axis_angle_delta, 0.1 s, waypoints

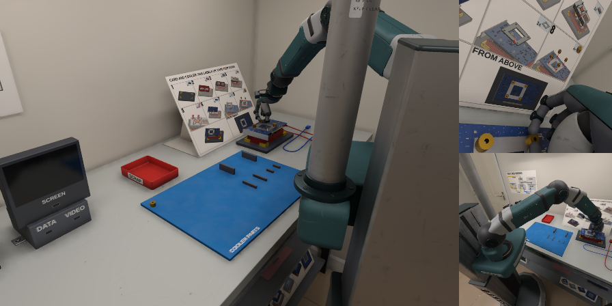R 674 400 67, 0 0 -100, 85 52 0, 1, tips 13 34 108, 24 55 109, 7 44 69. Base. Camera -473 200 478, 87 25 -43, 29 -96 2

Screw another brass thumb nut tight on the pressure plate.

position: 0.0 0.0 -0.1; rotation: -0.82 0.11 0.56 0.7; gripper: 0.0; thumb: 0.6 0.5 -0.3; index: -0.3 -0.5 -0.3; middle: 0.0 0.0 -0.1
base: 0.0 0.0 0.0
